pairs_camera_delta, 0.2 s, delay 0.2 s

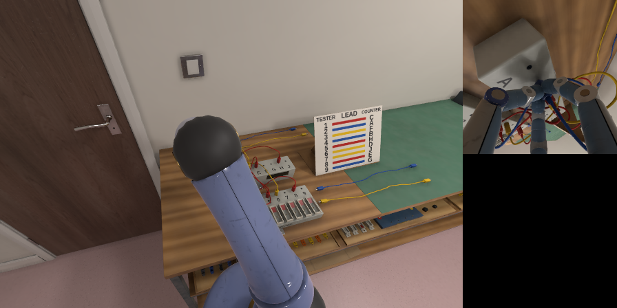R -1 63 833, 39 31 86, 49 -87 9, 2, tips 0 -3 141, 12 4 145, -11 3 145. Base. Head -15 44. Camera 1509, 0 -72 -69

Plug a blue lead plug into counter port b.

position x=+0 y=+4 z=+5 rotation rx=-0.2 ry=-0.1 rz=+0.1 grip=-2 thumb thumb_x=+0 thumb_y=+2 thumb_z=-1 index index_x=-17 index_y=-6 index_z=-10 middle middle_x=+17 middle_y=-6 middle_z=-9 | base forward=+0 left=+0 turn_left=+0.0
